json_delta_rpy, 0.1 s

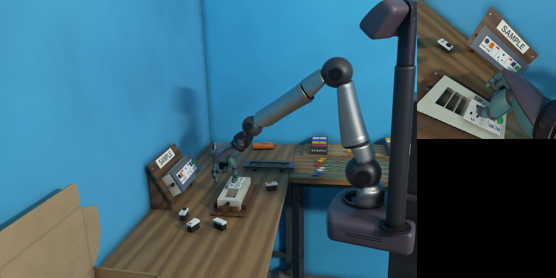R 548 87 882, -1 0 -100, 97 24 -1, 35, tips 15 13 124, 15 81 125, 6 43 73, -10 41 64, -22 40 56. Base. Camera -152 1365 1465, 49 -83 -28, -87 -49 -7

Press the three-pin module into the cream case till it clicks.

{"arm": {"position": {"x": -0.5, "y": -0.3, "z": -5.8}}}
